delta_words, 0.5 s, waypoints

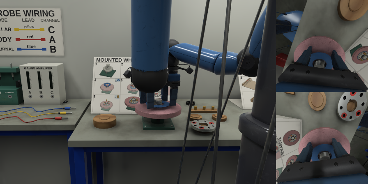R 135 276 915, -1 100 -2, 36 -1 -93, 65. L 38 276 877, 2 100 0, -36 0 93, 65. Base. Camera 379, 0 25 97, 100 -1 0

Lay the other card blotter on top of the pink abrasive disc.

R right 2 down 8 away 1 tipleft 1 open 8 L left 2 down 9 near 1 tipaway 0 open 9 B500500500
